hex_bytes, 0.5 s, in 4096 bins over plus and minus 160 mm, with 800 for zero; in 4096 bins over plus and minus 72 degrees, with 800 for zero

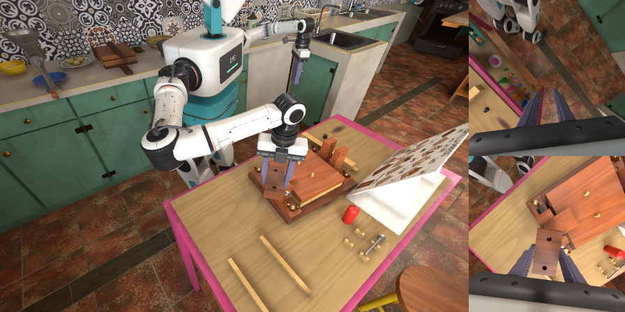R 132 530 459, 0 100 0, 98 0 -19, 57. L 329 505 1149, 0 100 0, -10 0 100, 34. Base. Camera 678, 1 68 73, 100 -1 0

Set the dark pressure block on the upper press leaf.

B76AE48018048065D1A15800800800800800800BCC800800800
